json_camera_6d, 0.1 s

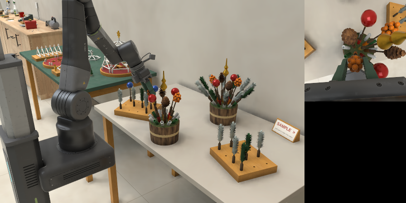R -7 -41 1451, 44 84 31, 43 10 -90, 37. Base. Camera 756, -3 -92 -39
{"arm": {"position": [-0.007, -0.041, 1.451], "rotation": [0.785, -0.530, 0.320, 0.433, 0.101, -0.896], "gripper": 0.037}, "base": [0.000, 0.000, 0.000]}

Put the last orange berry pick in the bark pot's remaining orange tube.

{"arm": {"position": [-0.004, -0.033, 1.454], "rotation": [0.786, -0.529, 0.320, 0.433, 0.101, -0.896], "gripper": 0.034}, "base": [0.000, 0.000, 0.000]}
